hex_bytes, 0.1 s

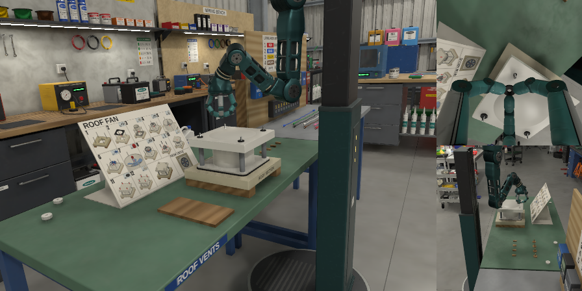R 0 218 1234, -1 100 0, 86 1 -51, 16, tips 0 -16 136, 14 8 136, -14 8 136. Base. Camera 1233, -2 26 97, 100 6 0

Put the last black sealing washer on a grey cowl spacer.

80880D853806800819FDC800800800800800800800800800800800800
